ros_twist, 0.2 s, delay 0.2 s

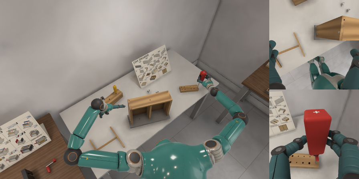R 742 -479 206, 95 1 -31, 3 -100 4, 34, tips 0 -22 142, 12 30 148, -12 30 148. L 420 336 337, 29 -28 -91, 10 -94 32, 126, tips 0 92 134, 12 -90 136, -12 -90 136. Base. Camera -203 241 1403, 60 -6 -80, -13 -99 -2

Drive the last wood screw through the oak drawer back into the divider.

right_twist: {linear: {x: 0.000, y: 0.000, z: 0.000}, angular: {x: 0.00, y: 0.00, z: 0.00}}
right_gripper: {position: 0.020}
right_thumb: {thumb_x: 0.000, thumb_y: 0.000, thumb_z: 0.000}
right_index: {index_x: 0.000, index_y: 0.000, index_z: 0.000}
right_middle: {middle_x: 0.000, middle_y: 0.000, middle_z: 0.000}
left_twist: {linear: {x: 0.000, y: 0.000, z: 0.000}, angular: {x: 0.00, y: 0.00, z: 0.00}}
left_gripper: {position: 0.126}
left_thumb: {thumb_x: 0.000, thumb_y: 0.000, thumb_z: 0.000}
left_index: {index_x: 0.000, index_y: 0.000, index_z: 0.000}
left_middle: {middle_x: 0.000, middle_y: 0.000, middle_z: 0.000}
cmd_vel: {linear: {x: 0.000, y: 0.000}, angular: {z: 0.00}}
